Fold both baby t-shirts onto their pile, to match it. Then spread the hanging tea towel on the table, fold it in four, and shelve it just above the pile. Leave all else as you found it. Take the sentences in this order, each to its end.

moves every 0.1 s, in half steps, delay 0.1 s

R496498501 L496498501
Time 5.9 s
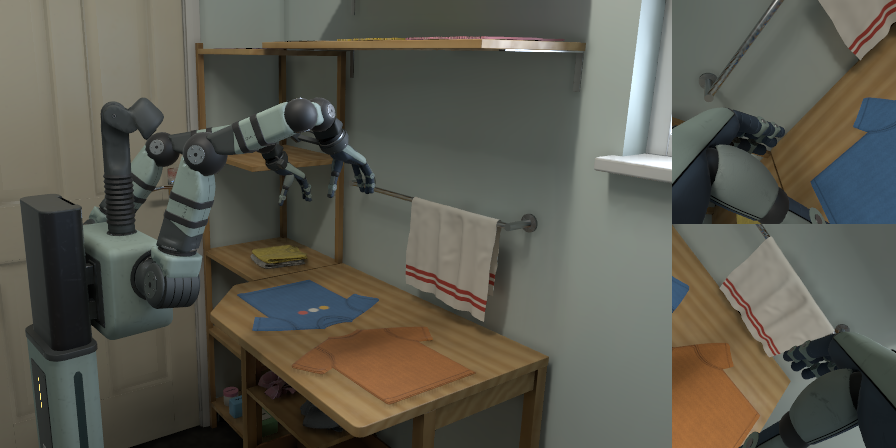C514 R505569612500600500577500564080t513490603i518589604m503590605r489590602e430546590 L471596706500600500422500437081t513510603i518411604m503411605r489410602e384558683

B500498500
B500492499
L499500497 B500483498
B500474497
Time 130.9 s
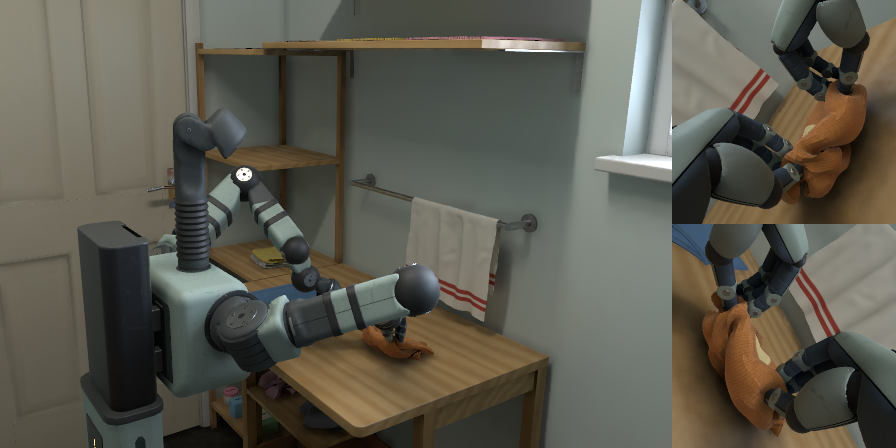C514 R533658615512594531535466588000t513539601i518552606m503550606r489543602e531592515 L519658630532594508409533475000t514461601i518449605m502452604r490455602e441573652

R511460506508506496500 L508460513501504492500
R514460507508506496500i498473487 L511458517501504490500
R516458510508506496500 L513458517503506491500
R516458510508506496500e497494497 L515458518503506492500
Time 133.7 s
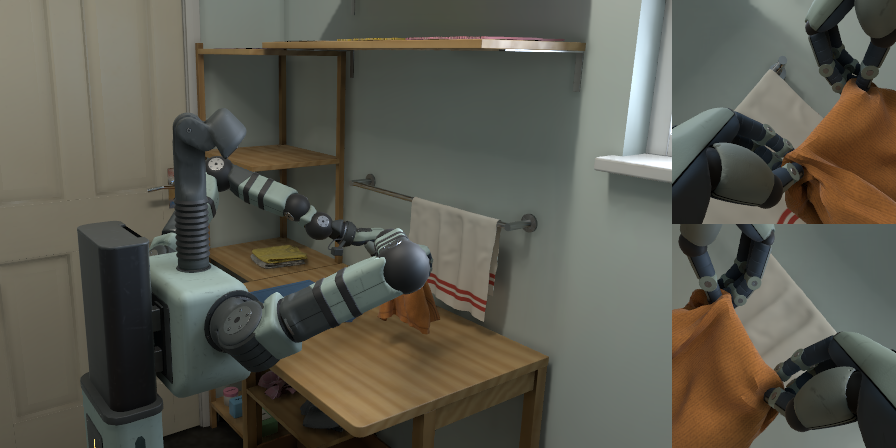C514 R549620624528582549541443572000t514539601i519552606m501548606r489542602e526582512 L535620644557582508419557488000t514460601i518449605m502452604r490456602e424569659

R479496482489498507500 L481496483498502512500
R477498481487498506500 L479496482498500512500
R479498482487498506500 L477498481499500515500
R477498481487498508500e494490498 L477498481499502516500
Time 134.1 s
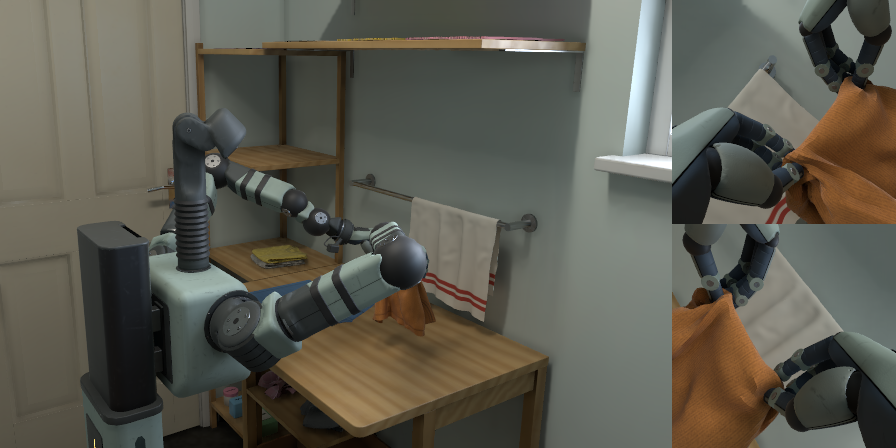C514 R545620621525586545542449575000t514539601i519552606m501548606r489541602e524579511 L532620641551586506415551489000t514460601i518449605m502452604r490456602e422567657

R476496479487498508500 L476498479499502516500
R476498479485500507500 L476496479499502516500
R474496478483498507500 L474498478498502518500
R472496478482498509500 L474498478498502518500
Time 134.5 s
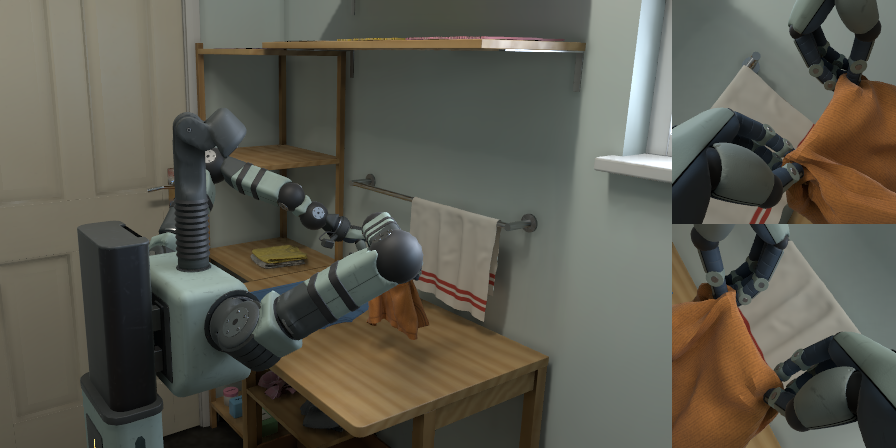C514 R540620616519592535544460581000t514539602i519552606m501548606r489541602e522576510 L526620636539592504409540489000t514460601i518449605m502452604r490456602e421563654

R472498478482498509500 L472498478499502521500e498490487
R472498478482498511500 L472498476499502521500
R472498478482498511500 L470498475497504520500
R469498479482498511500 L470498477497504520500
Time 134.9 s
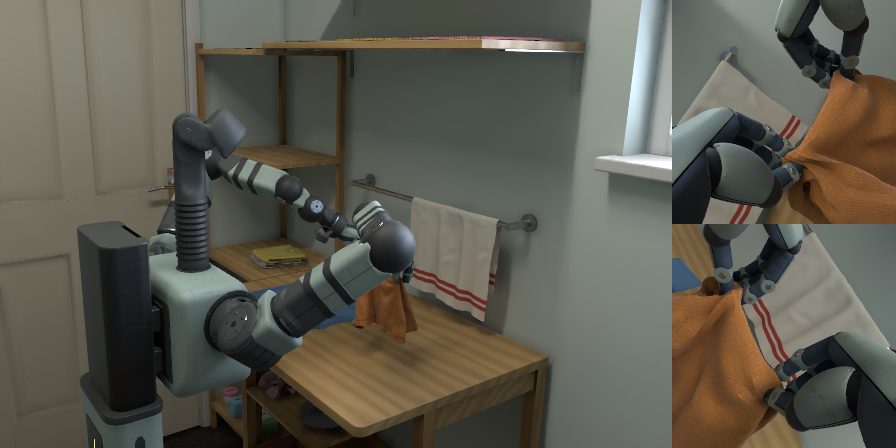C514 R534620611512597523544474586000t514539602i519552606m501548605r489541602e519572510 L520620632526597503404526490000t514460601i518449605m502453604r490456602e420560651

R467498478482498511500 L467498478499502523500
R467498478480498510500i497472487 L468500476499502523500
R465500478480498510500 L466500476499502523500
R462502476480500510500 L462502474497500522500
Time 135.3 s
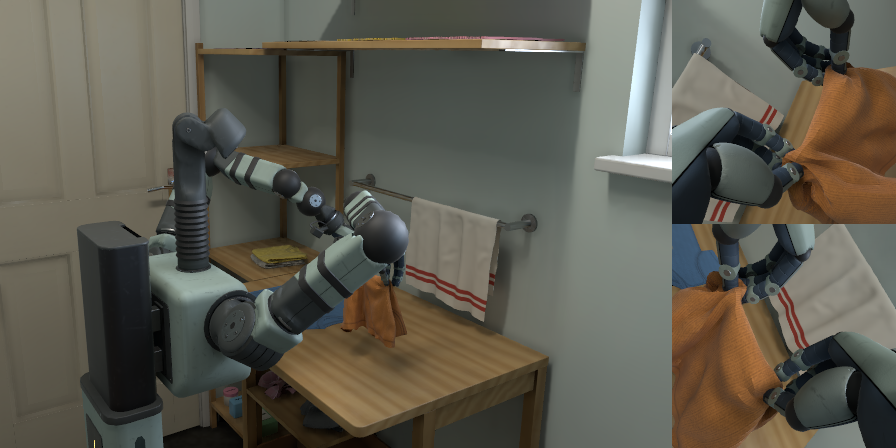C514 R527620606504599509544490589000t514539602i519551606m501547605r489541602e516568512 L514620627510599501401510492000t514460601i518449605m502453604r490456602e419557647

R458504473480500508500t505531479i497472486r500499500 L458504473497500522500
R455506472480500510500 L457508471499500523500
R455510472480500510500 L455512470500500523500
R457512472480500510500m503487494e495492515 L458512469499500523500
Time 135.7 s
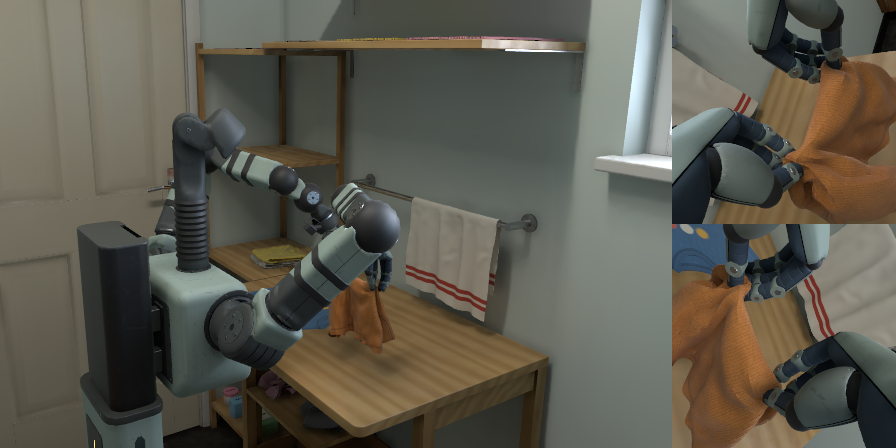C514 R520621601498600497544504590000t514538602i519551607m501547605r489541602e513564513 L506621622496600499400496493000t514460601i518449605m502453604r490456602e419555643

R458514473480500510500 L459514471499500523500
R462516476477500511500 L462516474498500525500
R469518481477500511500t504532479 L469518479498500525500
R475518487480500510500 L478518484499500523500
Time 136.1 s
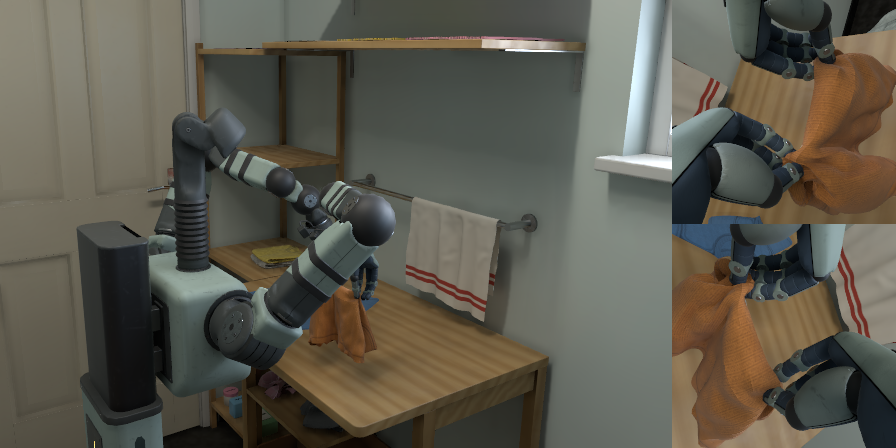C514 R510625595490597480543523587000t514539602i519551607m501543604r489541602e511562516 L496625614477597498403477493000t514460601i518449605m502453604r490456602e420553639

R487520494482500509500 L490518492497500520500
R498520499485500507500m503491495r500499500 L498520499499500516500
R510522508i496471486 L508522507
R517524512495500502500 L516526514500500506500
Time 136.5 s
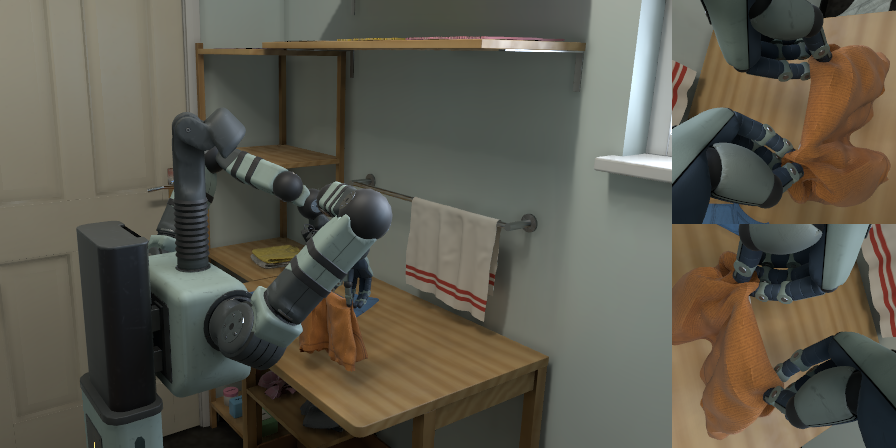C514 R507629593484593467541537583000t514540602i519551607m502543604r489540602e511562522 L493628612463593497407463493000t514460601i518449605m502453604r490456602e425554637

R524526517496500501500 L524526517
R529528520496500501500m500490494 L529528520502500505500
R531528521494500500500t504531478 L531528521502500505500
R529528520 L529528520502498505500
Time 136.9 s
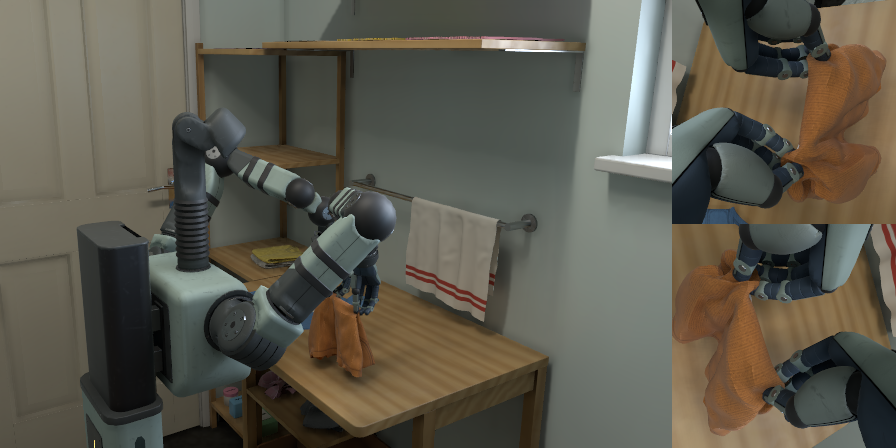C514 R512634596482592465540539583000t515540602i520551607m504543605r489540602e513564527 L498634616460592496409460494000t514460601i518449605m502453604r490456602e431556637

R526526517 L526526517
R522526516 L524526517
R522524516 L522524516505498504500
R522526516 L522526516505498504500
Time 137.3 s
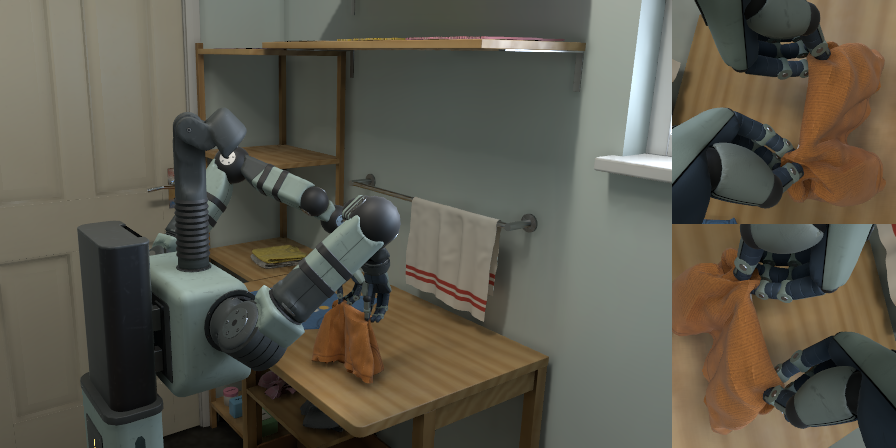C514 R518640600481591464539541583000t515540602i519551607m502542604r489540602e515567532 L504640620459591496409459495000t514460601i518449605m502453604r490456602e437560638

R522526516 L524526517
R522524516495502496500 L524526517
R522524516 L522524516
R522524516 L520524515
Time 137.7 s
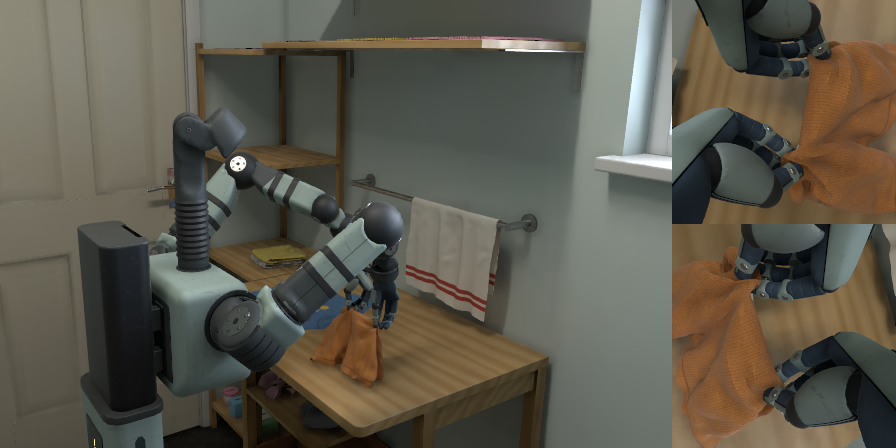C514 R523646604480591464539541583000t515540602i519551607m502542604r489540602e517570536 L510645624459591496409459495000t514460601i518449605m502453604r490456602e443564638

R520524515 L520524515
R519522513 L521524513
R519522513495502496500 L519524513
R518522515 L518524515
